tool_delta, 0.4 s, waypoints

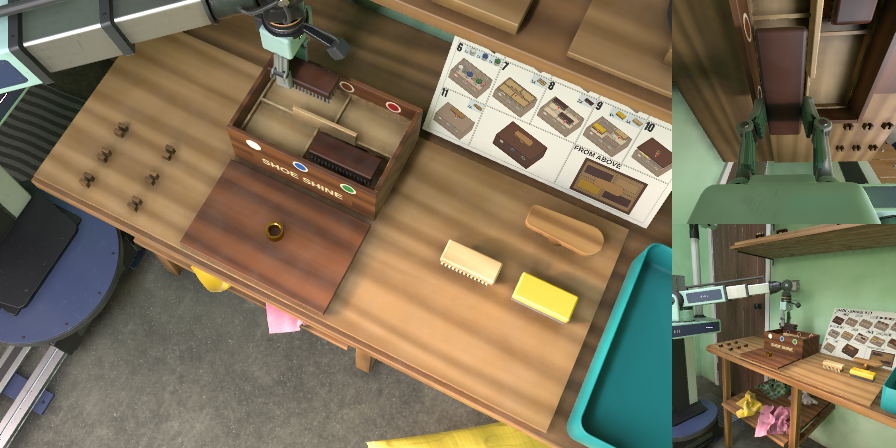R -96 1077 687, 0 100 0, -46 0 -89, 41. Base. Camera 1236, -2 93 36, 100 2 0

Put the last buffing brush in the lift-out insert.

R500501542500499499486
